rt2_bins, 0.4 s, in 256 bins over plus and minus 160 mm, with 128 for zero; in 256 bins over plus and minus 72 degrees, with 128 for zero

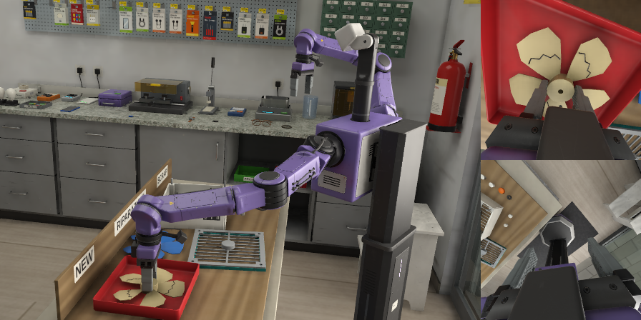R 407 -119 450, 0 0 -100, 0 -100 0, 94. L 228 821 44, 0 0 -100, 65 -76 0, 47. Base. Camera -708 1564 787, 62 -73 -31, -75 -66 5

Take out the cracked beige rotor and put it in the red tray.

0 128 128 128 128 128 128 0 128 128 128 128 128 128 87 128 128 128
